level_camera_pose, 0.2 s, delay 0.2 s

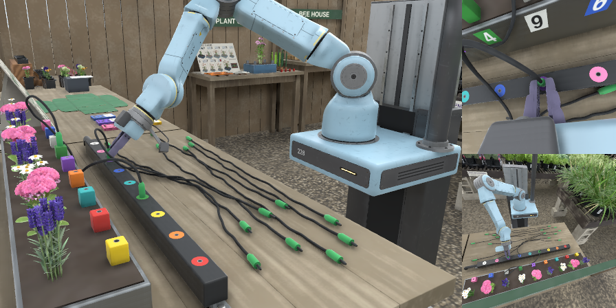R -286 291 937, -61 69 -39, -50 5 87, 10. Base. Camera 352, 0 30 95, 100 0 0
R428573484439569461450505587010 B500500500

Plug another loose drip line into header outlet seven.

R428573484439569461450506587024
